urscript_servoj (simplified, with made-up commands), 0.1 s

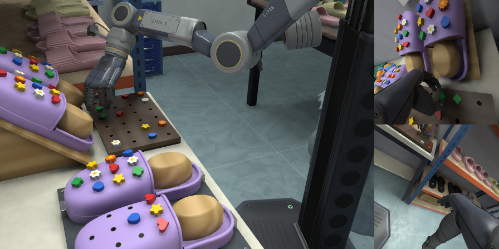R joints 85 -39 17 122 47 -91 -101, 139 -288 12, 0 0 -100, 100 0 0, 96, tips 15 -12 123, 21 106 124, 4 106 125, -13 107 122, -28 104 102. L joints -24 46 -16 47 -26 -91 89, 590 40 49, 1 0 -100, -58 -81 0, 26, tips 15 -26 124, 24 -68 126, 6 -68 125, -10 -40 66, -21 -39 59. Torso joints 629. Base. Camera 456 934 523, -8 -86 -51, -100 9 1
right: servoj([1.4920, -0.6825, 0.2893, 2.1312, 0.8219, -1.5919, -1.7617])
right: rq_move(0)
right: set_thumb([0.015, -0.012, 0.123])
right: set_index([0.021, 0.106, 0.124])
right: set_middle([0.004, 0.106, 0.125])
right: set_ring([-0.013, 0.107, 0.122])
right: set_little([-0.028, 0.104, 0.102])
left: servoj([-0.4134, 0.8021, -0.2865, 0.8219, -0.4458, -1.5913, 1.5556])
left: rq_move(185)
left: set_thumb([0.015, -0.026, 0.124])
left: set_index([0.024, -0.068, 0.126])
left: set_middle([0.006, -0.068, 0.125])
left: set_ring([-0.010, -0.040, 0.066])
left: set_little([-0.021, -0.039, 0.059])
set_torso([0.629])
set_base([0.000, 0.000, 0.0000])

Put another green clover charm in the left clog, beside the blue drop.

left: servoj([-0.4169, 0.7967, -0.2862, 0.7872, -0.4469, -1.5589, 1.5755])
left: rq_move(204)
left: set_thumb([0.015, -0.030, 0.124])
left: set_index([0.024, -0.062, 0.126])
left: set_middle([0.006, -0.063, 0.125])
left: set_ring([-0.010, -0.040, 0.065])
left: set_little([-0.022, -0.039, 0.059])
set_base([0.000, 0.000, 0.0001])
